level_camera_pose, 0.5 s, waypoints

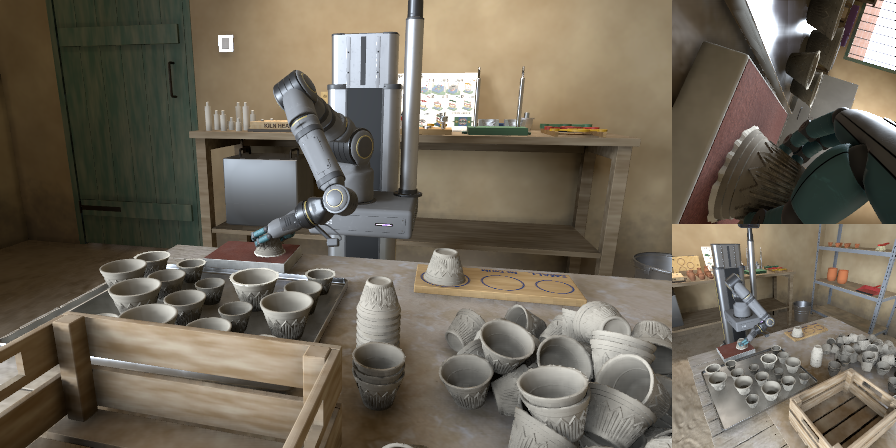R -159 317 1070, -45 55 70, -85 -1 -53, 48, tips 12 8 104, 18 70 105, 3 67 105. Base. Camera 379, 0 25 97, 100 0 0
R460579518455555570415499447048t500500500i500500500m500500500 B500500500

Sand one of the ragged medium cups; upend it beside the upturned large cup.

R459581519455555571415499447033t501515499i500490499m500496499
